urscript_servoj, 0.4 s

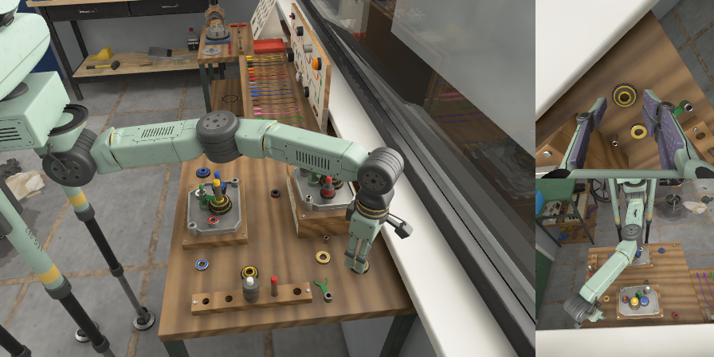R joints 3 98 94 39 81 94 1, 867 -272 46, -1 0 -100, -69 -72 0, 57. Torso joints 619. Base. Camera 602 -745 708, 9 76 -65, 99 -15 -3
servoj([0.0610, 1.7118, 1.6486, 0.6783, 1.4195, 1.6398, 0.0249])
rq_move(134)
set_torso([0.619])
set_base([0.000, 0.000, 0.0000])

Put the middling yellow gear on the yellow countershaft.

servoj([0.0614, 1.7034, 1.6524, 0.6795, 1.4252, 1.6267, 0.0240])
set_base([0.000, 0.000, -0.0001])
